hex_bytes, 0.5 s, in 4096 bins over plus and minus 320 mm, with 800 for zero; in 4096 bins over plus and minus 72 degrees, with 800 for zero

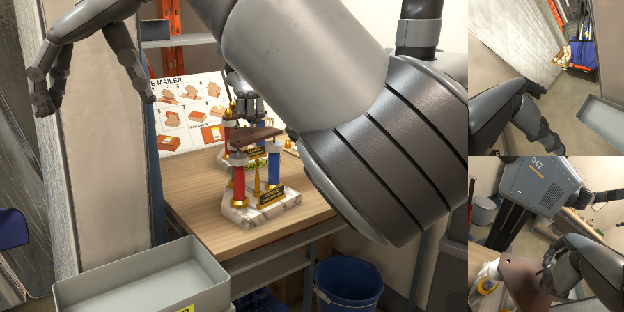R 37 276 885, 0 99 -10, 26 -10 -96, 0, tips 17 36 108, 24 52 109, 6 45 64, -14 43 57. L -173 101 454, 0 100 1, 99 -1 15, 96, tips 17 13 122, 29 -106 123, 6 -107 125, -18 -107 121. Base. Camera 509, -1 38 93, 100 3 0

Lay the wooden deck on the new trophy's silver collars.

8007FA83C800800800FFF800800800800800800800800800800800800800800800800800800000800800800800800800800800800800800800800800800
